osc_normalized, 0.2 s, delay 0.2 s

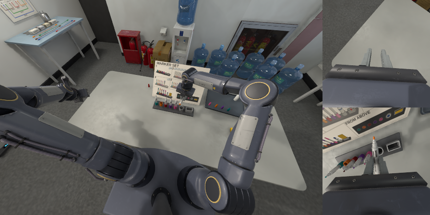R 559 -16 148, 9 1 -100, -27 -96 -3, 14. L 370 626 206, 52 33 -79, 54 -84 0, 26. Base. Head 14 56. Camera 42 19 760, 54 13 -83, 24 -97 0

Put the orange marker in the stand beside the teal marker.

[-0.030, 0.083, 0.046, -0.008, -0.214, 0.049, 0.99, 0.000, 0.000, 0.000, 0.000, 0.000, 0.000, 0.53, 0.000, 0.000, 0.000, 0.000, 0.000]
